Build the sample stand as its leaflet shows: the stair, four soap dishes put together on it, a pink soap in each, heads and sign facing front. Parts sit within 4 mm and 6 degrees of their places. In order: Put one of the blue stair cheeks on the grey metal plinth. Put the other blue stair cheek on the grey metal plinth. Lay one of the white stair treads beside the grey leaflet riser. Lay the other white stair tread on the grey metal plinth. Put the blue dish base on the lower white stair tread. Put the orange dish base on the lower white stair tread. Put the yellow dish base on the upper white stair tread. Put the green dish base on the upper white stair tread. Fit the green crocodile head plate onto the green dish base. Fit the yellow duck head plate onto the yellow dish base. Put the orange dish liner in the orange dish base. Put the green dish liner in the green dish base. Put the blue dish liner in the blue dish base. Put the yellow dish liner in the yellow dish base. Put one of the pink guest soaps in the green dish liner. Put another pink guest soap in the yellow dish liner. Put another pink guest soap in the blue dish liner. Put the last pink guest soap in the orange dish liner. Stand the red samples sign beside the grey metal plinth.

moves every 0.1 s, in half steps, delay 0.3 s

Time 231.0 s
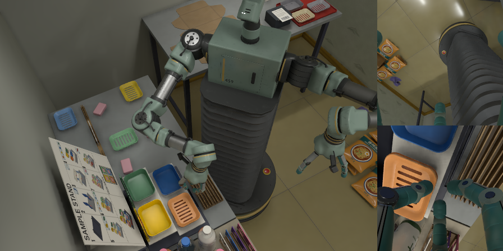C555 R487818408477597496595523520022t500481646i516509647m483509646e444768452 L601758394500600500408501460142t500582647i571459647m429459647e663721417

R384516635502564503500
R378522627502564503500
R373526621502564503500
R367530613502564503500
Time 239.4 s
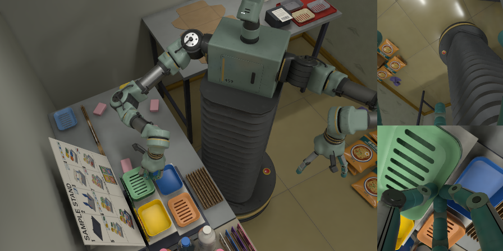C555 R449810411478597491586523545000t500488646i505503647m494503646e425768473 L601758394501600500408501460142t500582647i571459647m429459647e663721417

hold
hold
hold
Rt500516491i480488485m518489487
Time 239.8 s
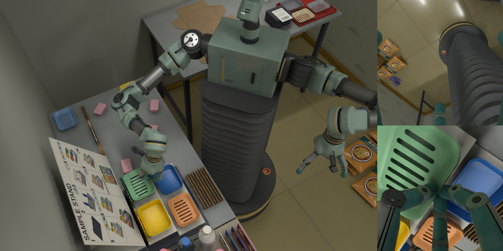C555 R449813411480598494587521545000t500488646i505503646m494503646e425770473 L601758394501600500408501460142t500582647i571459647m429459647e663721417

Rt500512494i486492490m513493491
Rt500503498i498499497m502499498
Rt500498500i507504500m494504501
Rt500497500i508504500m493504501
Rm494503501
R500498503500500500500
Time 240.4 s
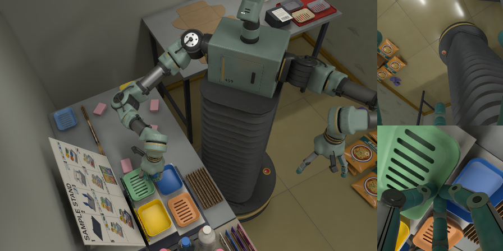C555 R449813411480598494587521545002t500488647i505504646m494504646e425770473 L601758394500600500408501460142t500582647i571459647m429459647e663721417

hold
R500494503
R502484503
R505470504
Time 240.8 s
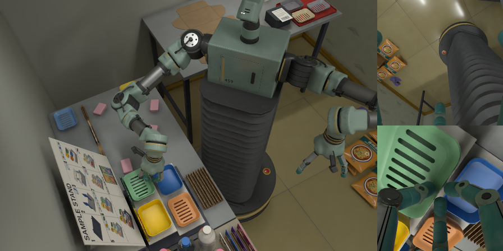C555 R449813411480598494587521545014t500485647i513508646m487508647e425770473 L601758394501600500408501460142t500582647i571459647m429459647e663721417

R506460505
R506458505
R505468506
hold
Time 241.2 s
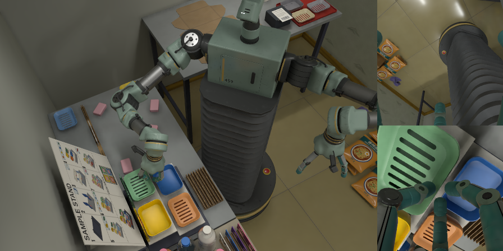C555 R450810411480598494587521545015t500485647i513508646m487508647e425767473 L601758394501600500408501460142t500582647i571459647m429459647e663721417

hold
hold
hold
R500484503t500496500i503502500m496502500
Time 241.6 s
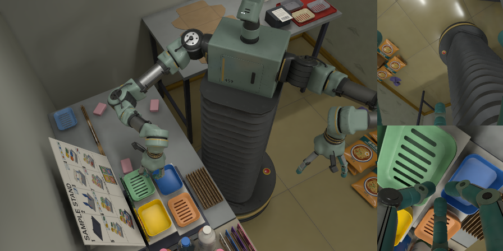C555 R451806411480598494587521545015t500485647i513508646m487508647e424763472 L601758394501600500408501460142t500582647i571459647m429459647e663721417

R501470502
R501456502
R500450503
R500454503
R498462504e500478490
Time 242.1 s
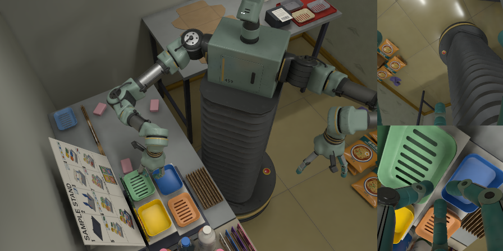C555 R451803411480598494587521545021t500481647i516509646m484509646e423760471 L601758394501600500408501460142t500582647i571459647m429459647e663721417

R500476503e501490494
hold
hold
hold
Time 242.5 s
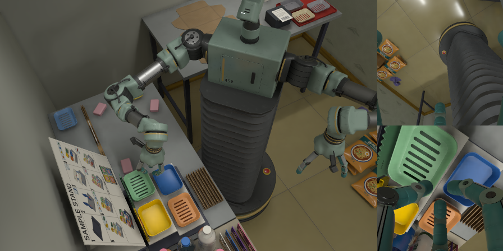C555 R451797411480598494587521545022t500481647i516510646m483510647e422755470 L601758394501600500408501460142t500582647i571459647m429459647e663722417

hold
B497497500
B489488500
B479476499
B470465499
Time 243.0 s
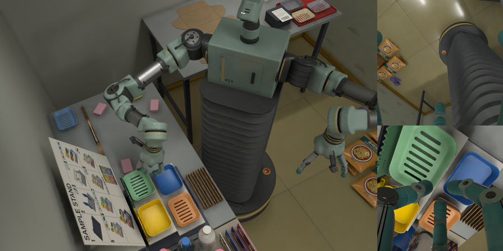C555 R451796411480598494587521545022t500481647i516510646m483510647e422755471 L601758394501600500408501460142t500582647i571459647m429459647e663721417

B465460499
B465461499
B471467499
B481477500
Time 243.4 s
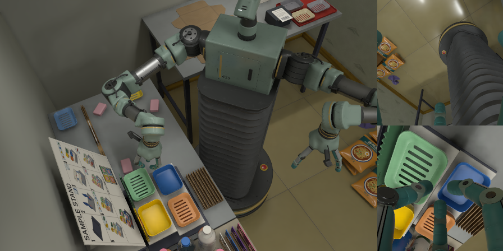C555 R445796423479598494587521545022t500481647i516510646m483510647e414755487 L595758406500600501408501460142t500582647i571459647m429459647e655721432

hold
R510500483
hold
hold
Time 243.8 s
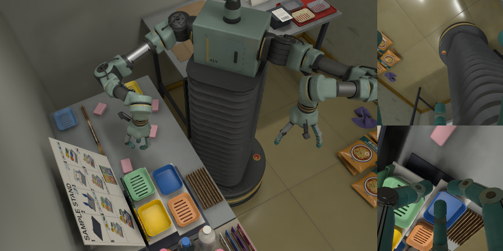C555 R436796441480598493587521545022t500481647i516510646m483510647e409755497 L586757424501600499408501461142t500582647i571459647m429459647e649722444

hold
hold
hold
hold
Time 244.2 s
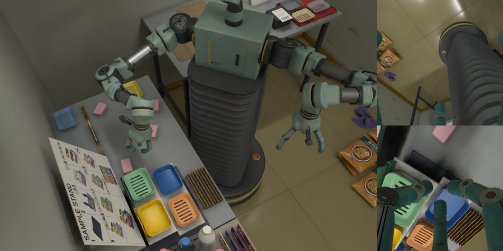C555 R438797436479598495587521545022t500481647i516510646m483510647e409755497 L588759419500600501408501460142t500582647i571459647m429459647e649721443

hold
hold
hold
hold
